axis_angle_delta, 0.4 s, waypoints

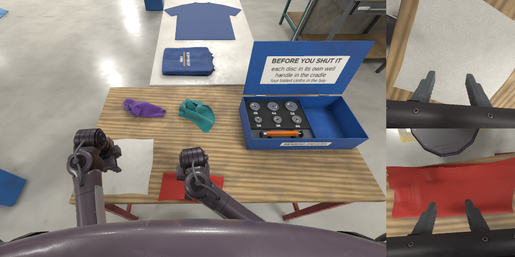R 338 1 62, 0 -1 -100, 4 100 -1, 46. L 402 304 87, 7 0 -100, 94 35 6, 50. Base. Head 0 56. Camera 125 1 750, 56 0 -83, 0 -100 0

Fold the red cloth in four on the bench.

right position: 0.0 0.9 -0.5; rotation: 1.00 -0.03 0.06 0.3
left position: 0.0 0.0 0.0
base: 0.0 0.0 0.0
